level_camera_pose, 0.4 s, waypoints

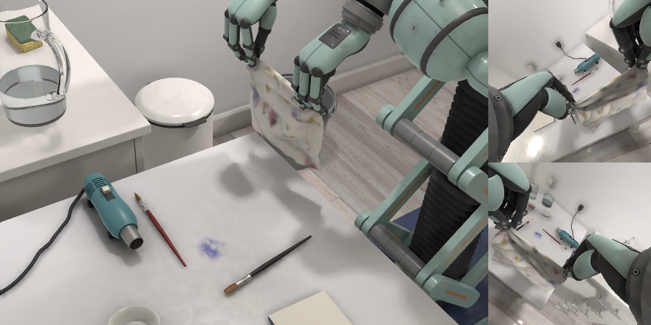R 40 576 982, 1 100 -1, -74 0 -67, 0, tips 16 41 125, 22 52 126, 3 48 125, -13 47 122. L 137 577 854, 1 100 0, 82 -1 57, 0, tips 19 -49 121, 23 -59 126, 4 -44 121, -12 -48 121. Camera 786, 3 64 77, 100 -5 0
R510644495501600499426500433000t500500500i500500500m500500500r500500500 L534644464501600500582499557000t500500500i500500500m500500500r500500500

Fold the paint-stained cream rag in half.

R509647494t505542476i496474487m502488493r500501500 L533647463500600499583500556000t501474483i497526488m500502499
